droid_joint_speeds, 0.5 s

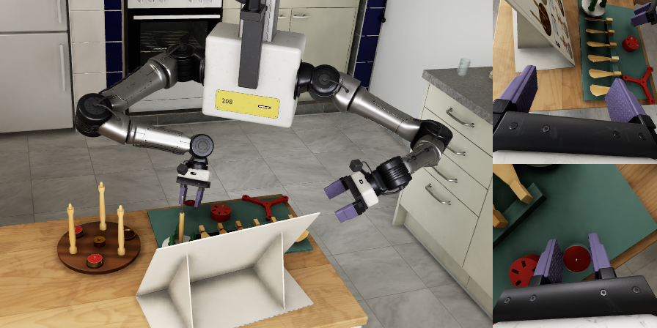R joints 79 32 -113 136 -147 89 113, 380 -102 63, 52 -1 -85, -2 -100 0, 37. L joints 36 72 -35 108 120 -57 129, 485 323 212, 27 -79 -55, -93 -35 4, 94. Torso joints 472. Base. Camera 1898 264 1101, -86 -12 -50, -18 98 9

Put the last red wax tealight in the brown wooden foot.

[0.16, 0.41, 0.00, -0.30, 0.14, -0.49, -0.44, 0.66, 0.00, 0.00, 0.00, 0.00, 0.00, 0.00, 0.00, 0.00, 0.000, 0.000, 0.000, 0.000]
